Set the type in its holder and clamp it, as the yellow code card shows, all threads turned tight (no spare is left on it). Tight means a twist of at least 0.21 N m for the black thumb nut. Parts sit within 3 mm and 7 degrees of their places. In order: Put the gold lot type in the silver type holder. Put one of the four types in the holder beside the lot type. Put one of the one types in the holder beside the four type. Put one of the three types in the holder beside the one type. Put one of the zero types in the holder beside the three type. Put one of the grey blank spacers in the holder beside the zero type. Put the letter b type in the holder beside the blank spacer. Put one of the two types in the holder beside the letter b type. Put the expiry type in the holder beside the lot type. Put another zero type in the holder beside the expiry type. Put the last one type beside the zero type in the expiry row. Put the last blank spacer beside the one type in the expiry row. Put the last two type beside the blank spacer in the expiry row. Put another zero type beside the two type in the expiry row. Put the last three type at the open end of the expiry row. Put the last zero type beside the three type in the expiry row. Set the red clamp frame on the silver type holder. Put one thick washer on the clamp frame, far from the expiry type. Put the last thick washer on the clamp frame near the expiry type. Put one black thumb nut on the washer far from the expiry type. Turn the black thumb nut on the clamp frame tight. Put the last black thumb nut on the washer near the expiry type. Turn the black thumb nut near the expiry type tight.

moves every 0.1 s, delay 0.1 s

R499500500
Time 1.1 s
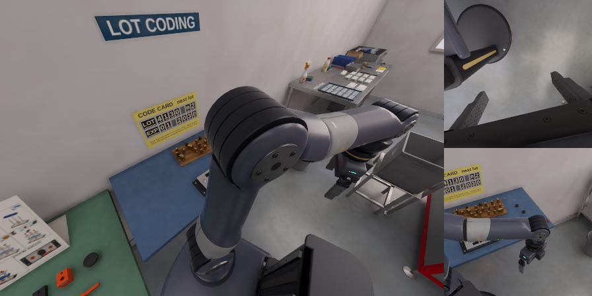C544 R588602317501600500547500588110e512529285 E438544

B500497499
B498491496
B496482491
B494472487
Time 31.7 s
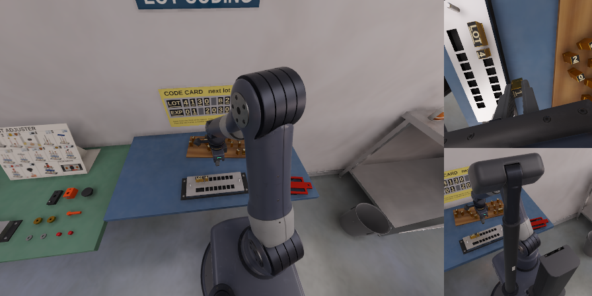C550 R495655353499600500480499598015e520535302 E494550

R486503474499505501500
R493502487499503501500
hold
hold
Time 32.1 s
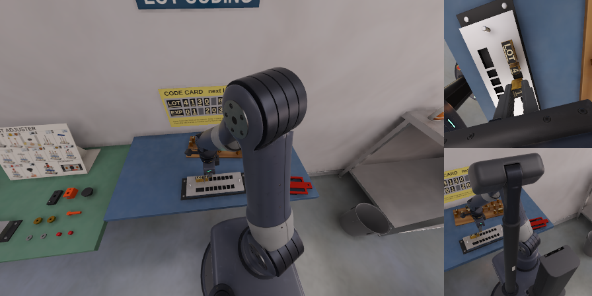C550 R488657341499600500489500599015e518533297 E494550

hold
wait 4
R501510500
R501520500501500501500
R501520500
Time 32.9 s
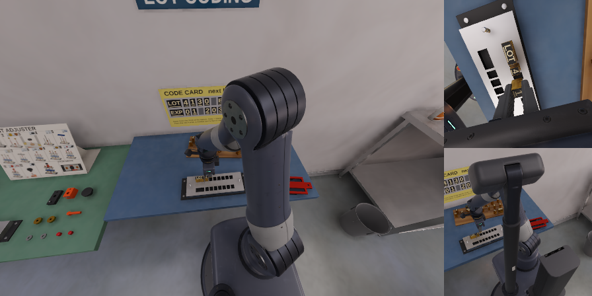C550 R488659341499600500489500599015e517534298 E494550

R501514499
R501509499
R501508499
R501508500
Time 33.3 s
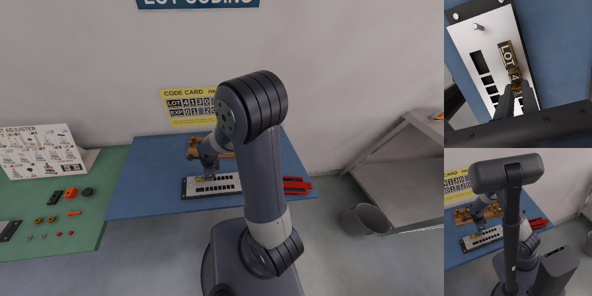C550 R488666341498600501489499599015e514536303 E494550

R501509500
hold
hold
R501502500500501500510
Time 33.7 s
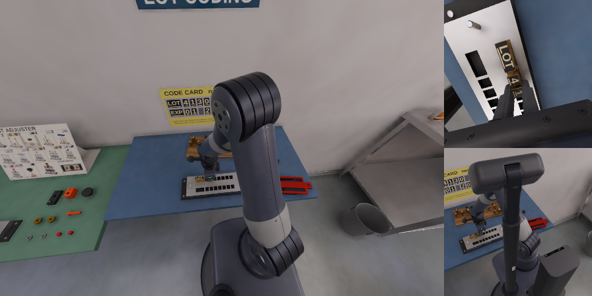C550 R488669341498600501489499599016e513538305 E494550

R501502500500501500509
hold
hold
hold
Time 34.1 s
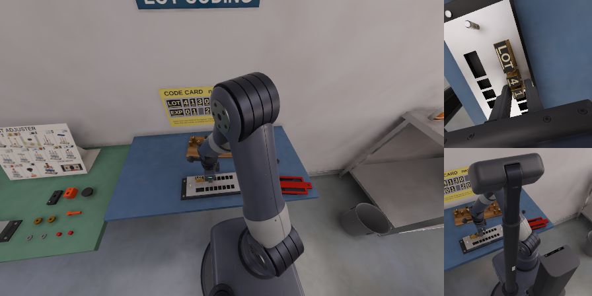C550 R488670341498600501489499599024e512538305 E494550

hold
R500490499
R500482500
R501479504500503500500
R502481511500508500506
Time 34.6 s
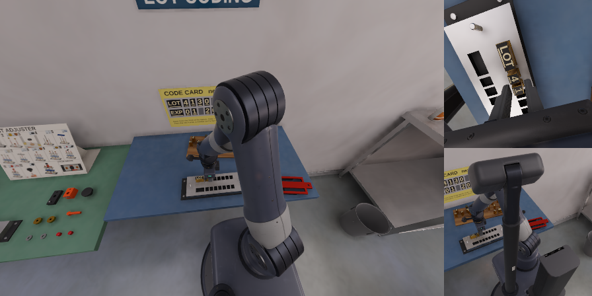C550 R488666341498600501489499599024e514536302 E494550

R504486527500521500500
R505490544499534500500
R506494555499542500500
R506495560499546500500
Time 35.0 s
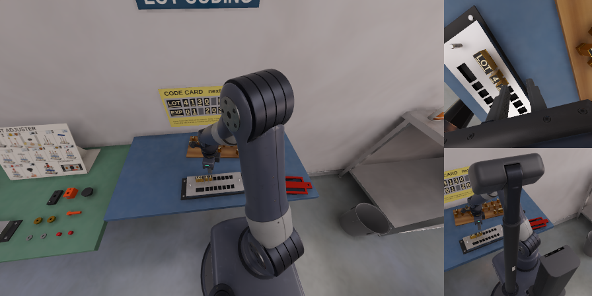C550 R489659352498600501519500598030e517536305 E494550

R507498560499547499500
R507501561500547499500
R507504561500547499500
R506505556500544500500
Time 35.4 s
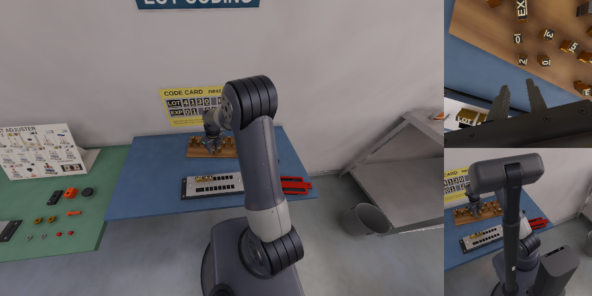C550 R491658379499600500579500562030e516546319 E494550

R505505544501535500500
R504504530501524500500
R502501514501512500500
hold
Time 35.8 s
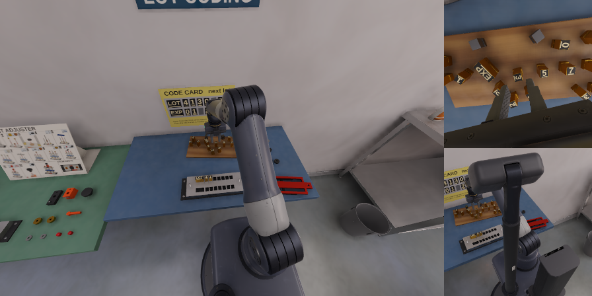C550 R493661398500600500599500514030e516557331 E494550

R500499499
hold
hold
hold
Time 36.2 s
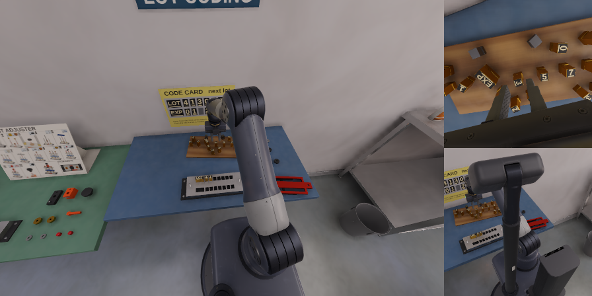C550 R493661400500600501599500511030e516557332 E494550

R501499498
hold
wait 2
R501512499500499500500
R501524499
